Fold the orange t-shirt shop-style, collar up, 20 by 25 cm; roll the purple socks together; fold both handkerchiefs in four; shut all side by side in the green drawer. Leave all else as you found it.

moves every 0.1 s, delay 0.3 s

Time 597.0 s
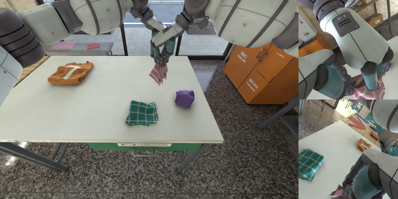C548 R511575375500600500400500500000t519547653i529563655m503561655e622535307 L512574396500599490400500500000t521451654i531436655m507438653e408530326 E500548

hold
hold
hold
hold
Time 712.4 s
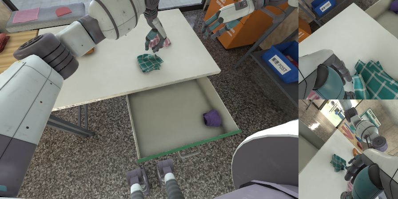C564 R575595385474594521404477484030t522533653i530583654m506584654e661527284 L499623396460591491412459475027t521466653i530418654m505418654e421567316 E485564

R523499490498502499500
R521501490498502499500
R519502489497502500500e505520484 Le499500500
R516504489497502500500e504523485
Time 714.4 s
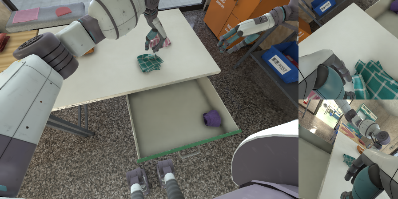C564 R594604370475597505403475495030t522533653i530583654m506584654e661572267 L499623396460591491412459475027t521466653i530418654m505418654e421566316 E485564

R483502503498498500500e488515513
R484502503498498499500e487515513
R484500504499498499500e488513513
R484500504499497499500e488512513
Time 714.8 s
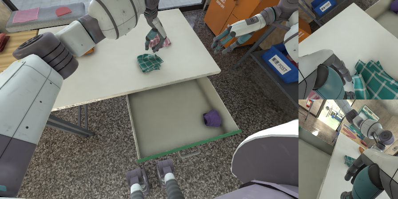C564 R587605371475597502403475492030t522533653i530583654m506584654e656580272 L499622396460591491412459475027t521466653i530418654m505418654e421566316 E485564

R485500504e488511513
R486499504500498500500e489510512
R486499503500498500500e490508512
R486498503500498499500e490507512
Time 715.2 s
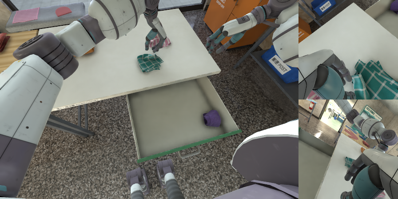C564 R580606372477597499403477489030t522533653i530583654m506584654e650586278 L499623396460591491412459475027t521466653i530418654m505418654e421566316 E485564

R488498503500498499500e490505511
R489498503500498499500e491505510
R490498503e492504509
R491498502499499499500e493504508
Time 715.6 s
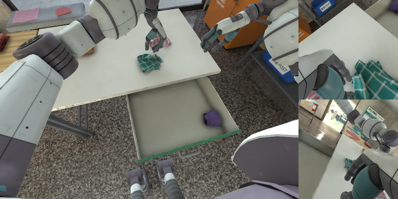C564 R574605373478597498404478486030t522533653i530583654m506584654e646590283 L499622396460591491412459475027t521466653i530418654m505418654e421566316 E485564

R493497502
R494499501500499500500
R495499501
R496499501500499500500
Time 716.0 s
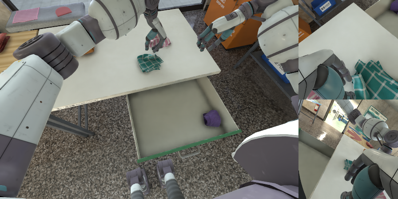C564 R570604375479598497404479484030t522533653i530583654m506584654e642592287 L499623396460591491412459475027t521466653i530418654m505418654e421566316 E485564

hold
hold
hold
hold
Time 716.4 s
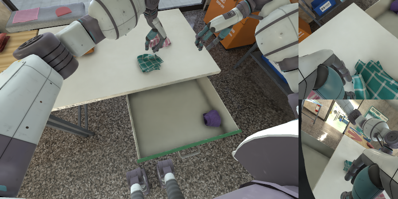C564 R568604375479598496404479483030t522533653i530583654m506584654e641592289 L499623396460591491412459475027t521466653i530418654m505418654e421566316 E485564

hold
R501499500
hold
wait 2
R493502500501500501500
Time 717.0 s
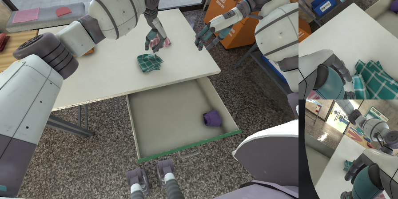C564 R568604375479598496404479483030t522533653i530583654m506584654e641592289 L499623396460591491412459475027t521466653i530418654m505418654e421566316 E485564

R485503501501500502500
R479505502502500503500
R475506503502500504500
R472508503502499505500
R471507503503499506500
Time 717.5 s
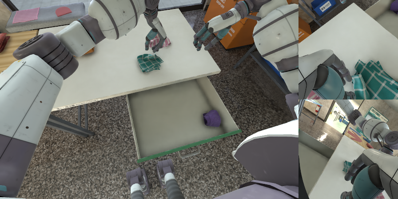C564 R565604375478597497404478482030t522533653i530583654m506584654e640593289 L499623396460591491412459475027t521466653i530418654m505418654e421566316 E485564

R470508503503500505500
R470508503503500505500
R471507503503499505500
R470507503503499506500
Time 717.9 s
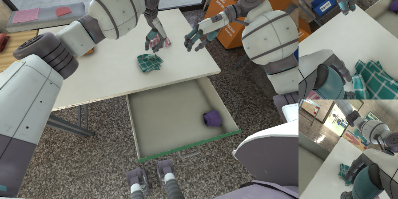C564 R553607377471596500406472481030t522533653i530583654m506584654e634600291 L499623396460591491412459475027t521466653i530418654m505418654e421566316 E485564

R470507503503500506500
R471508503503500505500
R471508502503500505500
R471508503503500505500
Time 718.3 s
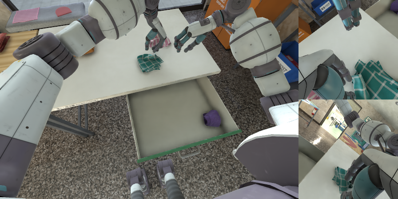C564 R540610378464593503409466479030t522533653i530583654m506584654e627606293 L499623396460591491412459475027t521466653i530418654m505418654e421566316 E485564

R471509503502499505500
R471509503502499505500
R471511502503500505500
R472513502503500504500
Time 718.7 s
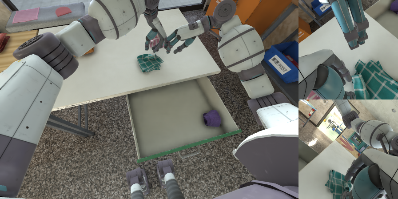C564 R527613379458590507411460477030t522533653i530583654m506584654e619612293 L499623396460591491412459475027t521466653i530418654m505418654e421566316 E485564

R477516501
R483518501
R488516500
R491512500
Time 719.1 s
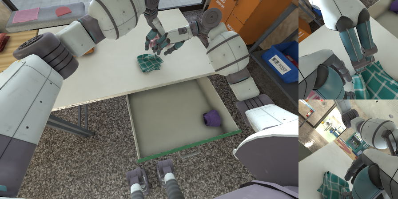C564 R514618380451587509414455475030t522533653i530583654m506584654e611618294 L499623396460591491412459475027t521466653i530418654m505418654e421566316 E485564

R495507500 L500500500
hold
hold
hold
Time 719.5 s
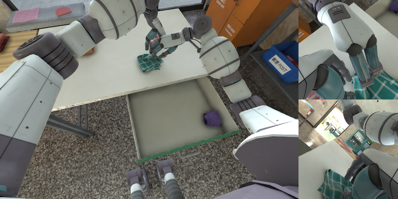C564 R508625381451587510415455475030t522533653i530583654m506584654e607621294 L499623396460591491412459475027t521466653i530418654m505418654e421566316 E485564

Re507495501
Re518485504
R500499500e525477507
Re527474508
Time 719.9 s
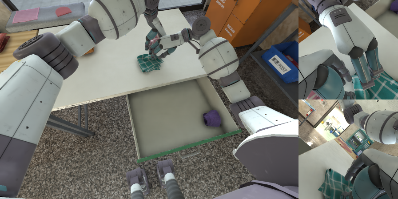C564 R508625381451587510415455475030t522533653i530583654m506584654e607622294 L499623396460591491412459475027t521466653i530418654m505418654e421566316 E485564

Re525474508
Re523474508
R500499500500500501500e521473508
R500500500e519473508
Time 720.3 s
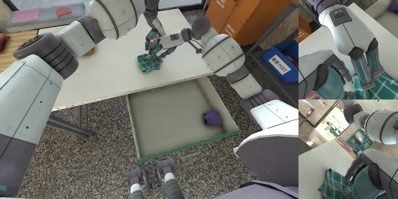C564 R508625381451587510414455475030t522533653i530583654m506584654e616613296 L499623396460591491412459475027t521466653i530418654m505418654e421566316 E485564

Re514479506
hold
hold
hold
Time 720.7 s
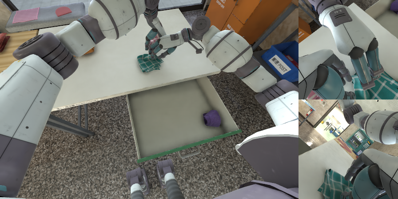C564 R508625381451587510415455475030t522533653i530583654m506584654e625601300 L499623396460591491412459475027t521466653i530418654m505418654e421566316 E485564

R500502500 L500502500
R500505500 L500505500
R500507500 L500509500
R500509500 L500510500
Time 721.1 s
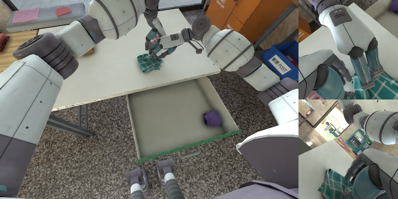C564 R508625381451587510415454475030t522533653i530583654m506584654e626599301 L499623396460591491412459475027t521466653i530418654m505418654e421566316 E485564

R500510500 L500511499
R500510500 L499511499
R500509500 L499511500
R500509500 L500510500
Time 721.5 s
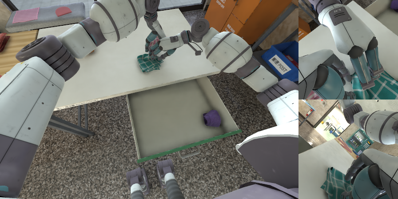C564 R508628381451586510415454475030t522533653i530583654m506584654e626600300 L499626396460591491412459475027t521466653i530418654m505418654e422568316 E485564

R500507500 L501508499
R501505500 L500506500
R500504500
Rt500497501 L500502500
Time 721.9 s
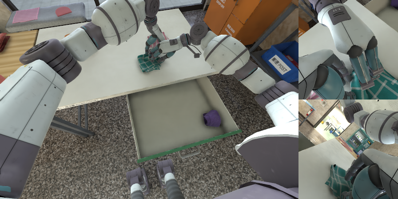C564 R508632381451586510415454475029t521534653i530583654m506584654e625602299 L499631396460591491412459475027t521466653i530418654m505418654e422570315 E485564

Rt501496501
Rt501495501
hold
Rt501494501
R500503498 Li501499501
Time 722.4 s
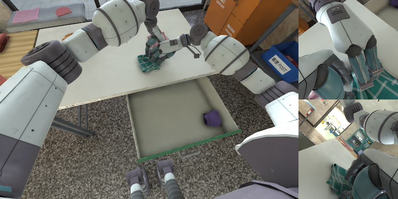C564 R508633381451587510415455475027t521536653i530583654m506584654e625602299 L499632396460591491412459475027t521466653i530419654m505418654e422571315 E485564

R500503496t501493501 Li501498501
R500503494t502493502
R500503493t503493502
R500504492
R500504492t504494501
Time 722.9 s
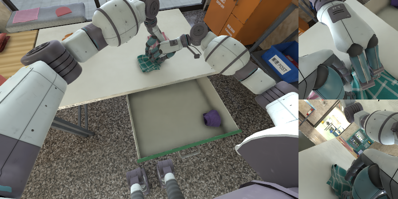C564 R508633380451587510415455474028t520535653i530583654m506584654e625602299 L499632396460591491412459475027t521466653i530419655m505418654e422571315 E485564

R501504491t505493501e506497495 Li499498500
R501504492t506493501
R500504492
R500504492t506494501
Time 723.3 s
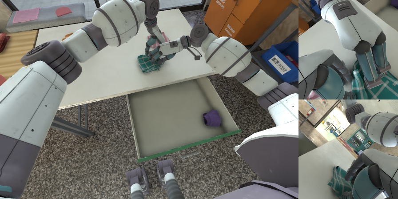C564 R508632377451587510415455474029t519534653i530583654m506584654e627602297 L499632396460591491412459475027t521466653i531419655m505418654e422571315 E485564

R500504493t507494502 L499501501i500498501
hold
R500505498
R500505499
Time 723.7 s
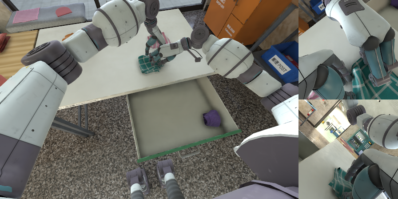C564 R508633374451587510415455474030t520533653i530583654m506584654e629601296 L499632396460591491412459475027t521466653i530418654m505418654e422572315 E485564

hold
Li500499500
R499503500t505492501 L500499501
R499498499 L500495501
R499491499t505492501 L500489501
R500484500 L500484501i500501500
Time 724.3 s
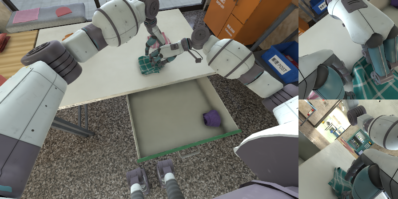C564 R508632373451587510415455474029t521534653i530583654m506584654e630601295 L499632396460591491412459475027t521466653i530418655m505418654e422571315 E485564

R499479500500500499500t499501500 L500481500
R496479498499500497500t496505499 L499480499e496488503
R494483498499500496500t495506499 L498483500500500499500
R496490499 L498491501
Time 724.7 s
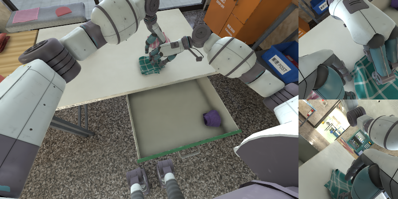C564 R508629372451587510415455474036t526526654i530583654m506584654e630600295 L498628396460591491412459475028t521466653i530417655m505418654e422570315 E485564

hold
L501501500
hold
hold
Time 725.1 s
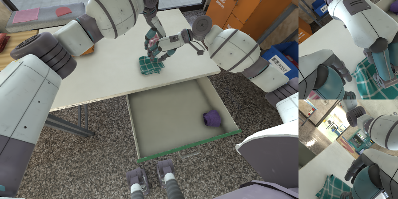C564 R507622372455589509413458475031t522532654i530583654m506584654e631596299 L498621396461592491412460475027t521466653i530418655m505418654e420566316 E485564

hold
hold
hold
R493499497499500494500t500499500i500502500m500501500 L493497496500500496500t500501500i500499499m500499500
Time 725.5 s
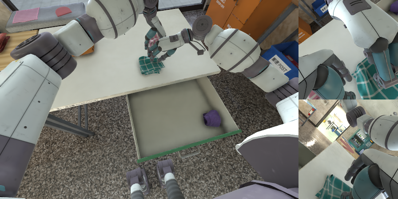C564 R507622372455589509413458475031t521532653i530583654m506584654e631596299 L498621396461592491412460475027t521466653i530418655m505418654e420566316 E485564

R486497494498499489500t500496500i500505500m500505500 L486494492499500491500t500502500i500498499m500497500
R482496494498499487500 L481496491499499488500i500498500
R483499494498499487500e488489522 L481500491499499488500
R485500494498500487500 L482502490499499489500
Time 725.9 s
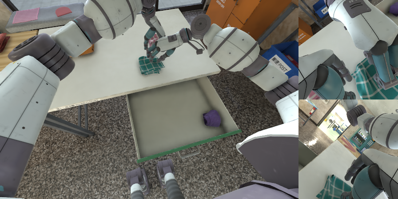C564 R505622371460591508411463475032t521532653i530584654m506584654e629595300 L496620395464593491410463475028t521466653i530418654m505418654e418567315 E485564

R486500494498500487500t500499500 L484502490499499489500
R485500494498499487500 L484502490499499488500
R484500494498499487500 L483502491498500488500
R483501494498499487500 L482504490498500488500e478514481
